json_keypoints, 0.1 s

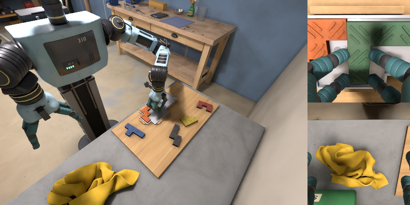R 351 -214 247, 0 0 -100, 0 100 0, 112, tips 19 -66 131, 19 66 131, -19 66 131, -19 -66 131. L 408 206 51, 0 0 -100, 1 100 0, 22, tips 19 19 130, 19 -19 130, -19 -19 131, -19 19 130. Base. Camera 734 -195 634, -45 52 -73, 73 68 3
{"right": {"points": [351.3, -214.3, 367.3, 351.0, -280.0, 247.3, 351.0, -148.3, 247.4], "thumb": [18.6, -65.9, 131.2], "index": [18.6, 65.7, 131.2], "middle": [-18.6, 65.7, 131.2], "ring": [-18.6, -65.7, 131.2]}, "left": {"points": [408.1, 205.4, 171.4, 408.3, 226.5, 51.5, 407.8, 184.6, 51.4], "thumb": [18.7, 19.2, 130.3], "index": [18.6, -18.8, 130.3], "middle": [-18.6, -18.5, 130.7], "ring": [-18.6, 19.5, 130.4]}, "base": [0.0, 0.0, 0.000]}

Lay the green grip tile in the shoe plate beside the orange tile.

{"right": {"points": [351.5, -214.3, 367.3, 351.1, -280.0, 247.2, 351.1, -148.3, 247.4]}, "left": {"points": [408.2, 205.5, 162.9, 408.2, 219.4, 42.9, 407.9, 192.2, 42.9], "thumb": [18.7, 10.4, 127.8], "index": [18.6, -4.6, 125.6], "middle": [-18.6, -3.7, 125.2], "ring": [-18.6, 4.7, 125.6]}, "base": [-0.1, 0.0, 0.000]}
